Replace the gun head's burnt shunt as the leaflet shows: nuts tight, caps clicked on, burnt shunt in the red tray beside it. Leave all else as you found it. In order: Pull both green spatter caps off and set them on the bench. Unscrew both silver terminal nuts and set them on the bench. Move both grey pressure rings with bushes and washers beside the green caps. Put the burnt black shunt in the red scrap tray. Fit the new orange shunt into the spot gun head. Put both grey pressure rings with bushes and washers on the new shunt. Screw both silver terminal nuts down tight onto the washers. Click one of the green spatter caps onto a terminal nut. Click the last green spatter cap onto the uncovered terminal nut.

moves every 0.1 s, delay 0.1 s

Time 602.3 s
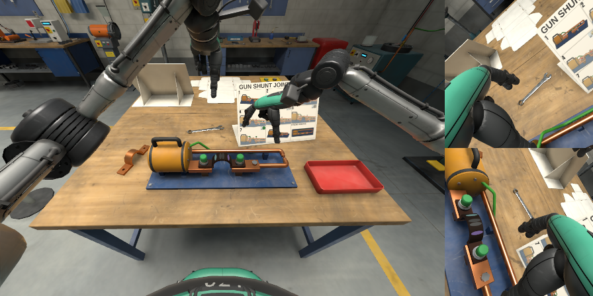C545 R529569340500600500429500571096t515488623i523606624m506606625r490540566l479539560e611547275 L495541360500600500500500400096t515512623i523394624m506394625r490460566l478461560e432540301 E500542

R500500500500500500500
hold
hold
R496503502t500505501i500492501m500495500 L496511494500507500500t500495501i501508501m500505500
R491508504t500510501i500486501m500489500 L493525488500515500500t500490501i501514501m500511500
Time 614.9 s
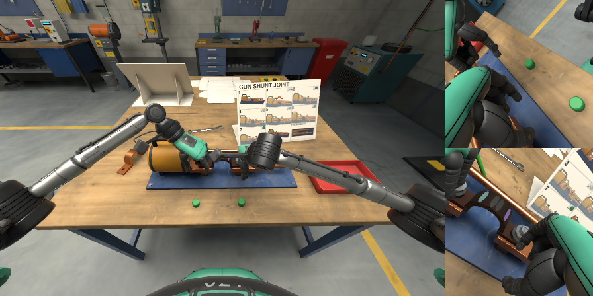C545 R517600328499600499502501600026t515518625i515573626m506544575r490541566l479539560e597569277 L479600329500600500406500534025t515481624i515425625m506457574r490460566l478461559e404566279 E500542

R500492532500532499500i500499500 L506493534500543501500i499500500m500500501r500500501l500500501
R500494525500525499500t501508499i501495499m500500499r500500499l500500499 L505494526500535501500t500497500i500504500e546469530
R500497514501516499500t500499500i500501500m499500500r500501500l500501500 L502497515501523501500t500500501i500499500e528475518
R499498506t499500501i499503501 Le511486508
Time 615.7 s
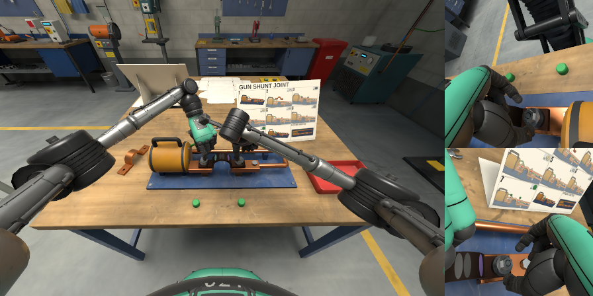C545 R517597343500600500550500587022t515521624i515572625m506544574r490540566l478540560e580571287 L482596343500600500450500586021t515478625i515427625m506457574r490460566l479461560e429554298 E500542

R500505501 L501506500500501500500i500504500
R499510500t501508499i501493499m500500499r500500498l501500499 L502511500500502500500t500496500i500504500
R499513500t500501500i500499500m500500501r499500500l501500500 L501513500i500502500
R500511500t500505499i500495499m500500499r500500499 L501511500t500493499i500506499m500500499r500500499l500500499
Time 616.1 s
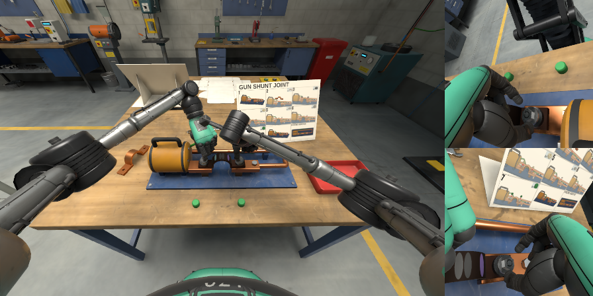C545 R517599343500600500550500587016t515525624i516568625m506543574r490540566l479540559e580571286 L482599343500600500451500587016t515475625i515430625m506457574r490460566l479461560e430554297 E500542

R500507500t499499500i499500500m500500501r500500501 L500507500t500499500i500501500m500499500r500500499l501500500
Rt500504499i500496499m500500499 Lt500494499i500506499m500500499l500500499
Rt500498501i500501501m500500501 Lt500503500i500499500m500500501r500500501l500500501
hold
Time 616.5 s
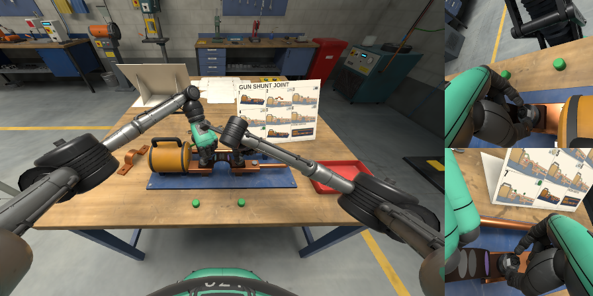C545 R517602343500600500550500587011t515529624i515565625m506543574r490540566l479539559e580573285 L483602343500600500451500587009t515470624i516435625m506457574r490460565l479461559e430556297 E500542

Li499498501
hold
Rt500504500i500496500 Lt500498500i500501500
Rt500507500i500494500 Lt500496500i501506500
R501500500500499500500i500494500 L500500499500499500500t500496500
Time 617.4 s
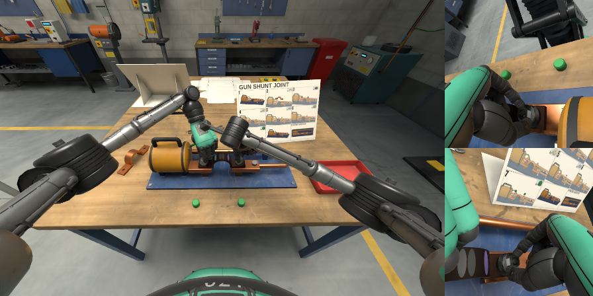C545 R517602343500600500549500587005t515532625i515561627m506543574r490540566l479540559e581572285 L483602343500600500450500587006t515468624i516437626m506457575r490460566l478461560e430556297 E500542

R500500500500488500500t502519493i504479492 L500500500500487500500t500496500i500499500
R500500500500481500500i503481492m500500497r500500497 L500499500500481500500t501498499i500502499r500500499l500500499
R500500500500473500500t501520493i503481493m500500497r500500497l501500498e526492493 L500499499500474500500t501491496i501509497m500500497r500500497l501500498
R500500500500466501500m500500497l501501498 L500500499500467500500t502485494i502516495l501500497
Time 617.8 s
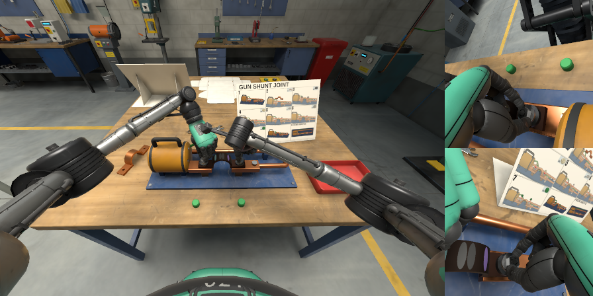C545 R517602343500600500535500594003t516533625i516560626m506543571r490540563l479540557e584572284 L482602343500600500437500578005t515466625i516436625m506457575r490460566l478461560e426557295 E500542

R500500499500456501500m500500497r500500497l501501498 L500500499500456499500t502483494i502516495m500500497r500500497e461512478
R500500499500447501500m500500497r500500497l500500498 L500500499500447499500t504483494m500500497r500500497l501500497
R500500499500442501500 L499500499500442499500m500500497r500500497
R500501500499442501500i501479492m500500497r500501497l500500498 L499501499500442499500m500500497r500500497l501499498
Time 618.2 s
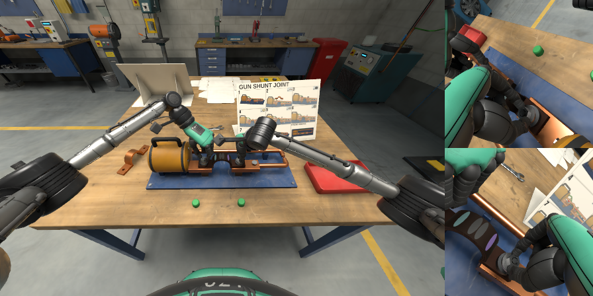C545 R517602343501600500478500597003t515534624i518560626m506544568r490540560l479540554e597566279 L482602343499600500405499530003t514466624i516439624m506456571r490460563l479461557e412562287 E500542

R501501500499443501500e513482500 L500501499501444499500m500500497r500500497l500500498
R501500500500445501500t504518494m500500497l500501498 L500501498501446499500e479507477
R502501500500445501500 L500501498500445499500m500500497r500499497l500500498e491513482
R501501500499444501500m500501498r499501499l500501499 L500501498500444500500
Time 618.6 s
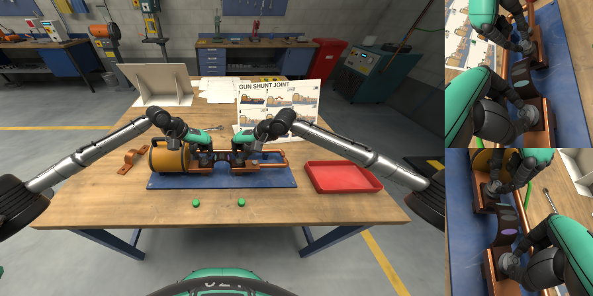C545 R517602343501600500415501552003t515534624i515561626m507544565r490541557l479541552e603560278 L482602343500600500411500454003t515465623i515439625m506456567r490460559l479461554e400564277 E500542

R501501499499442500500 L500501499500442501500t503485495m500500497l500499498
R501501499499441500500t500518494r500502499 L500501499500441501500
R500501499499440500500 L500501499500440501500i503517494m500499498r499499499l500499499
R500501499499439500500e449483531 L500501500500440501500e541514521
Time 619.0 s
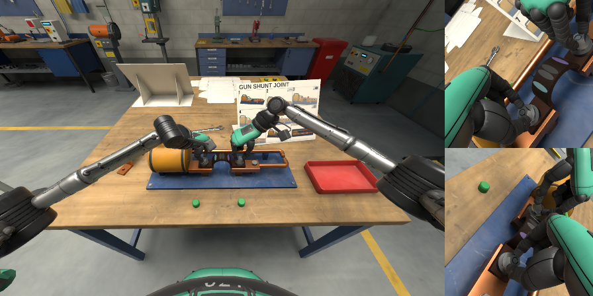C545 R517602343500600501403500476003t516535624i515561626m507545563r490542556l478542551e592559287 L482602343501600500471500404002t515464623i515438625m506456564r490459557l479460552e403571275 E500542

R500500499499453500500 L500501500500454501500
R501500499499476499500 L500500499501476502500t501485495r500498499l500499499
hold
hold
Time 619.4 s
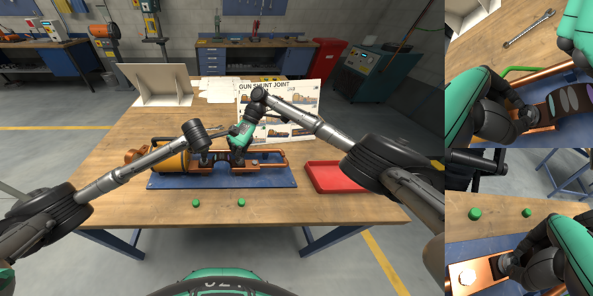C545 R517602343499600500435499424004t515534625i515560626m507545563r490543556l478542551e577554296 L482602343501600501532500405003t516465624i516439625m506455563r490458556l478459551e415575280 E500542

L500501499499500501500
hold
hold
R500501499500501499500t501511497i502488496 L500501499500501500500t500491497i501509497
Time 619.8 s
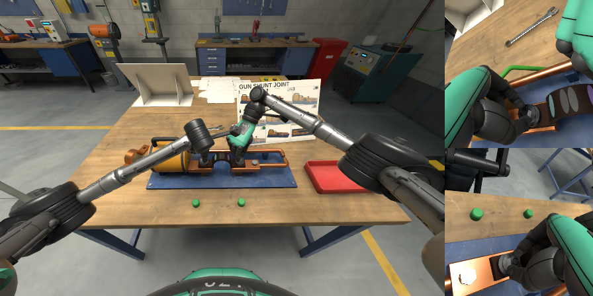C545 R517602343500600500436500423003t514534624i515560626m507545563r490543556l478542551e576554296 L482602343500600501533500406003t516465624i516439625m506455563r490457556l478458550e416575281 E500542

R500501499500506499500t500501500i500499500 L500501499500506500500t500499500i500501500
R501501499500524499500t500499500i500501500 L499501499499524501500t500501500i500499500
R501501500500543500500t500499500i500502500 L499501499499545501500t500502500i500499500
R501501500500555500500t501499500i500502500e549509473 L500500499500556500500t500502500i500499500e458480483
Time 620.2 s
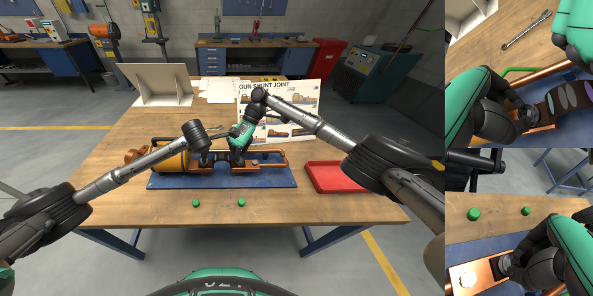C545 R517602343501600500427500432006t514532625i515561626m507545563r490543556l478542551e579555295 L482602343500600500521500402005t516466624i516437625m506455563r490457556l478458550e413574280 E500542

R501500500501557500500t501498500i500502500 L500499499500559499500t500503500i500498500
R501500500501557500500t501493499i499506499m500500502r500499502l500499502 L500498499500558499500t500503500
R501500500500556501500t500495499m500499507r500498506l500498505 L499498500500557498500i501500499
R500500500500554501500t500497500m500500506r500499505l500499504 L499498502500555498500
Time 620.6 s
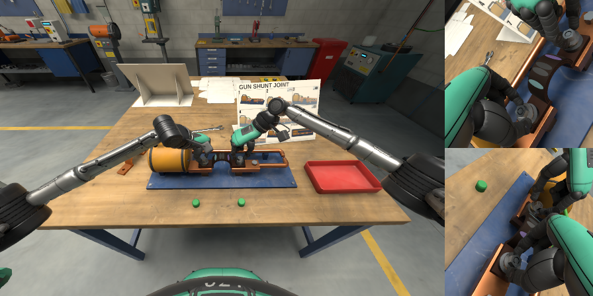C545 R517602343502600500400502501011t515529625i515565626m507545563r490543556l478541551e597558284 L482602343499600500445499417010t516469624i515433625m506455563r490457556l478458550e399567275 E500542

R499499499501553501500i500500499m500500503r500499503e516502485 L499498503500554499500
R498499499501553500500i500498500m500498504r500500502l500500502 L501498502500554499500
R499499500501553500500m500499504 L501499501500555499500
R498498501501555500500m500499504r500500502 L501498501500557499500t500502500m500501502r500501502l500501501
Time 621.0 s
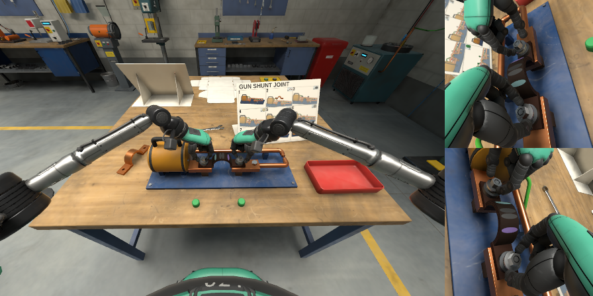C545 R517602342501600499427501568015t515526625i515568625m507543569r490541561l478540556e604558278 L482602343499600500403499478011t516470624i516433625m506455563r490457556l478458550e402563279 E500542

R499498500501556500500r500500502l501500502 L501499501500558500500t500503501i499500501m500501506r500502504l501502505
R498498501501557500500m499501502 L501499502499559500500m500502507r500503505l500501504
R499498501501557499500r499500502 L500499501499559501500m500501507r500501506l501502504
R499498501500558499500l500500501 L500499501500559501500t500501500m500500505l501501504e552476526
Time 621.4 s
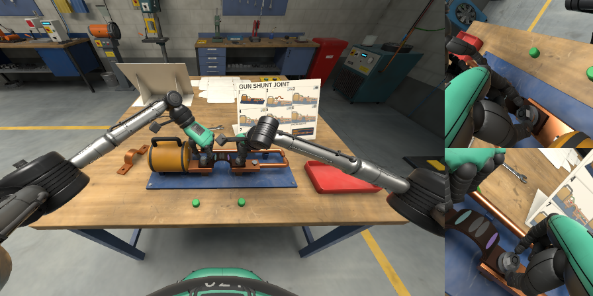C545 R517602343499600499494501600014t515526625i515567625m507543573r490541564l479540558e596564281 L482602343501600500416500554013t516473624i515433625m507457568r490459560l478460554e418560291 E500542

R499498500500558499500l500499501 L501499500500559501500i499500500r500499503l501500504e548467522
R498499499500544498500r500499501 L500498500500545502500r500500502e536470516
R499500498500522498500 L499498500500523502500m500499501r500500502l500500502
hold
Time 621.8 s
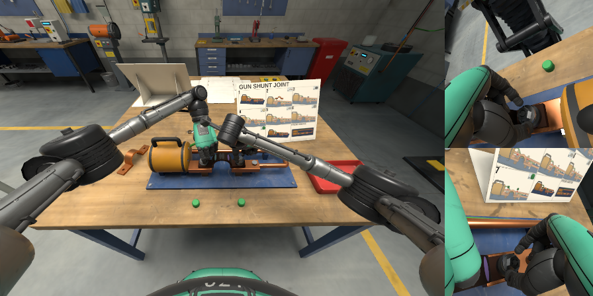C545 R517602343499600500563501578014t515526625i515567625m506543574r490541565l478539559e578570288 L483602343501600500477501597014t515474624i515433626m507457573r490459564l479461558e435550300 E500542

R500499499 Lr500501501
L500500500
hold
Rt500502500i500499500 Lt499499500i500502500
Rt500506500i500495500 Lt500495500i501506500
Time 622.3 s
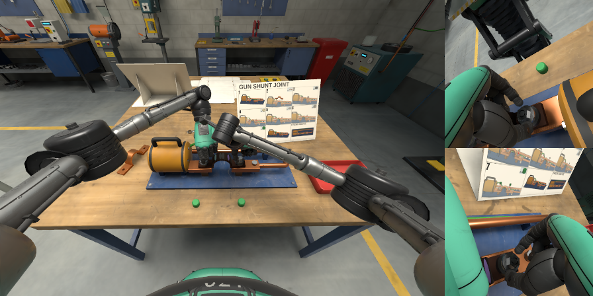C545 R517602343500600500567500574014t515526625i515567625m506543574r490540566l478539559e576570289 L483602343500600500483500598014t515474624i515433626m507456574r490460566l479461560e437549300 E500542

L500500500500499500500i501506500
R500500500500499500500t500506500i500494500 L500500500500498500500t500495500i501506500e498495501
R500500500500497500500t501506500i501494500 L500500500500497500500t500495500i500502500e497493501
R500500500500492500500t501501500i501494500 L500499500500493500500t500496500e493496500
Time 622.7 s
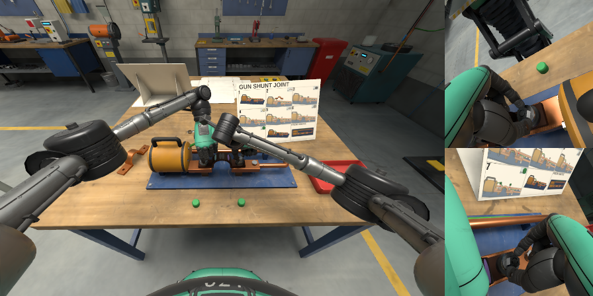C545 R517602343500600500567500574006t515532625i515563626m506543574r490540566l478539559e576570289 L483602343500600499481501598007t515469624i516438626m507456574r490460566l479461560e437549300 E500542

R500500500500486500500t501505498i501495498 L500499500500486500500
R500500500500473500500t501512496i502489496m500500498r500501498l500501498e527492494 L500501500500472500500t500494498i501510497l500500499
R500500500500457501500t501518494i503484494m500500497r500500497l501500497 L500500500500456499500t501488496i502516495m500500497r500500497l501500498
R500499500500446501500t501518494i502483494r500500497l501501497 L499500499501444499500t502483494i503520493l501500497
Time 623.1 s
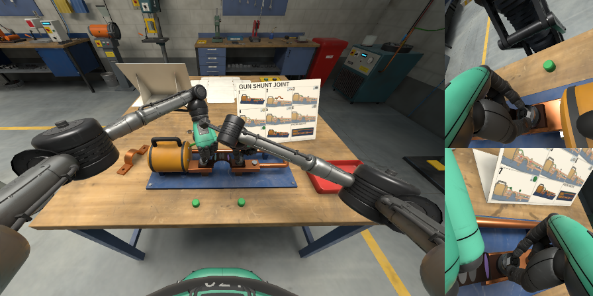C545 R517602343500600499550500587004t515533625i516561626m506544574r490540565l478539559e582568287 L483602343499600500462500592005t515467625i515438626m507456574r490460566l479461559e431548299 E500542

R500500500500443501500t502519494i502484494m500500497r500500497l501501497 L499500499501440499500m500500497r500500497
R500500500500443501500m500500497r500500497e539482481 L499500500500440499500m500500497r500500497l501500497
R501500499500442501500m500500497r500500497l500500498 L499500500500440499500m500500497r500500497
R501500500500444501500m500500497r500501497l500500498 L498500499500442499500m500500497r500500497l500500498
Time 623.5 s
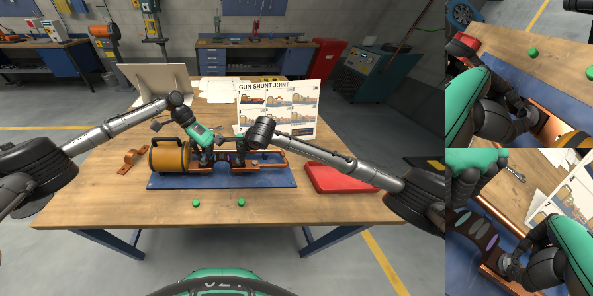C545 R517602343501600499476501597003t515534624i516560625m506544570r490540561l479540555e599562281 L483602343499600500407499538003t515466624i515440626m507456570r490460562l479461556e411553290 E500542

R501500500500447502500e512485497 L498500499501445499500m500500497r500500497l500500498
R501500501500450502500t501517494i503482494m500500497r500501497l500501498 L499501499501448499500
R501500501500452501500 L499501499500450499500m500500497r500499498l500499498e482490487
R500500501500453501500m500500497r500501498l500501498 L499501498500451499500
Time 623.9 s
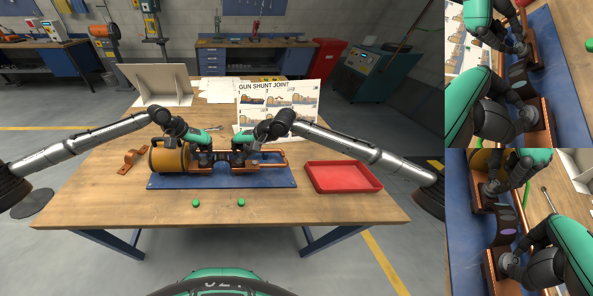C545 R517602343501600500417501555003t515535624i515561626m506544567r490541558l478541553e604556279 L482602343499600500408499462003t514466624i515439626m507456567r490460559l479461553e397553280 E500542

R500500501499452501500 L499502498500450500500m500500497
R500500500499450500500i503482493m500501498r500501499 L499502499500448501500t503485495m500499498r499499499l500499499
R500500500499447500500 L499502499500445501500
R500500500499444500500 L499502500500442501500e530513520
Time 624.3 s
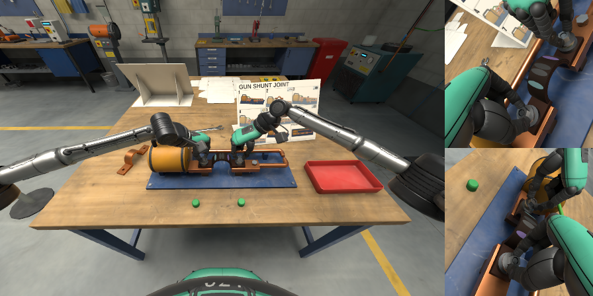C545 R517602343500600500400500492003t515535624i515561626m506544564r490542556l478542551e596557286 L482602343501600500454500411003t514465624i515439626m507455563r490459557l479460552e396553279 E500542

R500500500499442500500e450485529 L500502500500440501500r500499499l500499499
R499500500500442500500 L500501500500440502500
R499499500500456500500 L500501500500454502500
R500499500499478499500 L500501499500476502500
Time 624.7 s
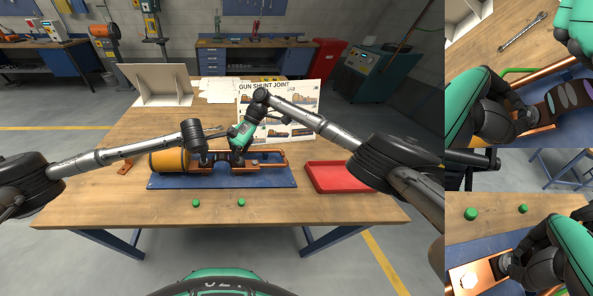C545 R517602343499600501435500424004t515534624i515561625m506545563r490542556l478542551e577552296 L482601343502600500533500405004t516466624i515440626m507455563r490458556l478459551e410558288 E500542

hold
R500500499500499499500
hold
hold
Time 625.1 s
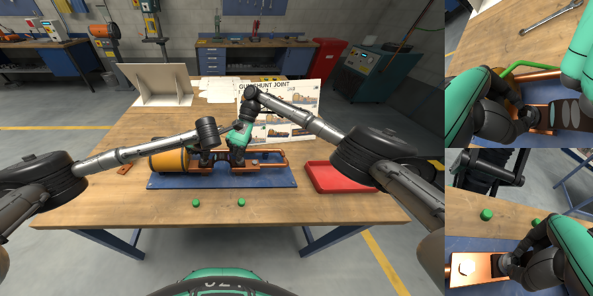C545 R517602343500600500451500413004t515534624i515561625m506545563r490542556l478542551e571551298 L482601343501600501552500414004t516466624i515440626m507455563r490458556l478458551e415560290 E500542

R500500500500501500500t501512496i502487496 L499501500500501501500t501488496i502513496r500499500
R500500500500506500500t501503499i501496499 L499501500500506501500t500497499i500504499
R500500500500524500500t500499500i500501500e523503492 L499501499499524500500t500501500i500499500r500501500e479491492
R500500500500544500500t500499500i500501500 L499502499499544500500t500501500i500498500r500501500
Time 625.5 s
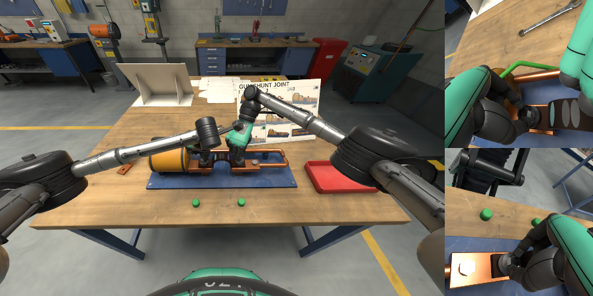C545 R517602343500600500449500414004t514534624i515561626m506545563r490542556l478542551e572551298 L482601343500600501549501413005t516467624i515440626m507455563r490457556l478458551e415560290 E500542

R501500500500556500500t500498500i499502500 L499501498500556500500t500502500i500498500
R501500499500558500500t501498500i500502500 L499500498500558500500t500502500i500498500
R501499499500557500500t501494500i500504500m500500502r500499502l500499501e548502472 L500500498500558499500t499505500i499495500m500500502r500500502l500501501e468483480
R500499500500556501500i500504499m500498504r500499504l500499504 L500500499500556499500t499504500i500497499m500502504r500500504l500501503
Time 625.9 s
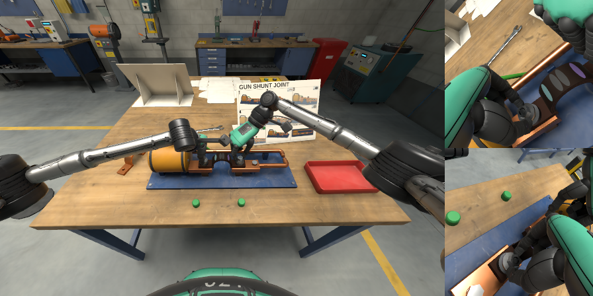C545 R517602343501600500406501465009t514531625i515564626m506545563r490542556l478542551e590555290 L482602343499600500484500401009t516469624i515435626m507455563r490458556l478458551e400555282 E500542

R500499500501554501500t500497500i499502500m500497505l500499503 L499499500500553499500m499502508r500501503l501502504e487482494
R499499499501551501500m500499506r500499506l501499505 L499499501500551499500m499501504r500501506l501501505
R499499499501550501500i500499500r500499505e515501485 L499498502501550498500m500500502l500501503
R499500499501550501500m500501504r500499505l500500503 L500499502500550498500i500501500m500500502r500500504l500500502
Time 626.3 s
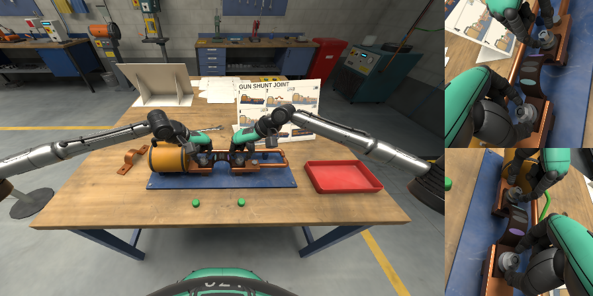C545 R517602343501600499408501538014t515527625i515568626m506542569r490541561l478540555e603553281 L482602343499600499421498439014t515473624i515432625m506457569r490459561l479461555e394548279 E500542

R499500500501551500500m500501503r500500502l500500502 L500499502500551499500r500500502l500500502
R500499500501554499500m500500502r500500502 L501500501500554500500m500500502r500500502
R499499501500557499500m500500502 L501500501500557500500i500501500m500500502
R499499501501558500500l501500501 L501499501500558500500m500500502l501500502
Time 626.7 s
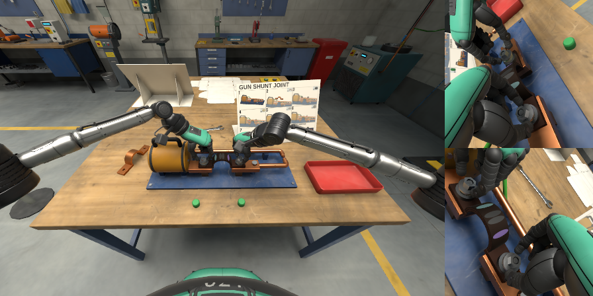C545 R517603342500600499455501589014t515527625i515567625m506543573r490540565l478540558e603557280 L482602343500600500400500505013t515473624i515432625m506457571r490460565l478461558e402551286 E500542

R499499501501558499500e459515523 L501499501500558500500i500501500m500500502e553492530
R500499500500559499500l500499501 L501499501500559501500m500499502
R499498500500552498500 L500498501500552502500e552486521
R499499499500532498500 L500498500499532502500
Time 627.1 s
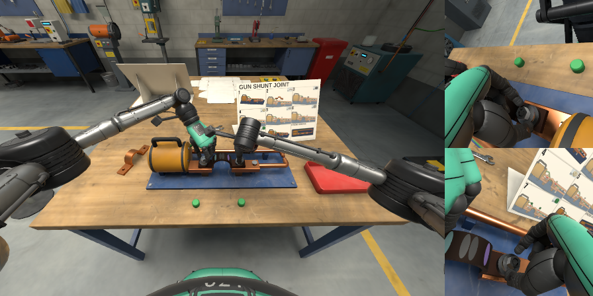C545 R517602343498600500534501594013t515527625i515567625m506543574r490540566l479539559e589563287 L483602343501600500435500576013t515473624i515433625m507457573r490460566l479461560e422549297 E500542

hold
L499500499500502501500
hold
R500500499
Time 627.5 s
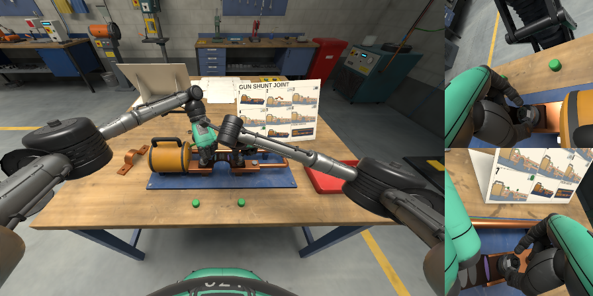C545 R517602343500600500559500581013t515527625i515567625m506543574r490540566l478539560e581565290 L483602343500600499459501591013t515473624i515433625m506456574r490460566l479461560e430547300 E500542

hold
Rt500504500i500496500 Lt500496500i500504500
Rt500506500i500495500 L500500500500499500500t500495500i500505500
R500500499500499500500i500495500 Li500505500
R500500499500498500500t500505500i500495500 L500500500500497500500t499496500i500505500
